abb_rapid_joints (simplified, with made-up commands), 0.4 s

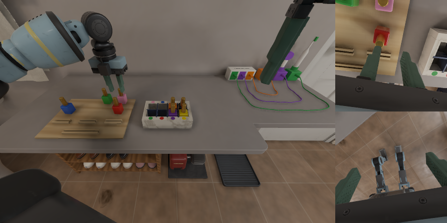R joints 161 26 -85 93 -53 108 -105, 422 -100 328, 0 0 -100, 0 -100 0, 110. L joints 135 57 -88 88 96 -102 48, 554 379 135, 1 0 -100, 27 -96 1, 34. Torso joints 318. Base. Camera 220 31 405, 69 27 -67, 36 -93 0
T_ROB_R: MoveAbsJ [161.0,25.9,-85.1,93.0,-53.1,107.8,-105.4], v10, fine, tool0;
T_ROB_R: g_MoveTo 110.0;
T_ROB_L: MoveAbsJ [134.7,56.6,-87.6,88.0,95.9,-101.8,47.8], v10, fine, tool0;
T_ROB_L: g_MoveTo 33.5;
Set_torso [317.6];
Set_base [0.0,0.0,0.0];

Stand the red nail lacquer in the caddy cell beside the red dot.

T_ROB_L: MoveAbsJ [133.6,59.6,-87.3,88.7,95.1,-101.3,45.1], v80, fine, tool0;
Set_base [-0.1,0.0,0.0];
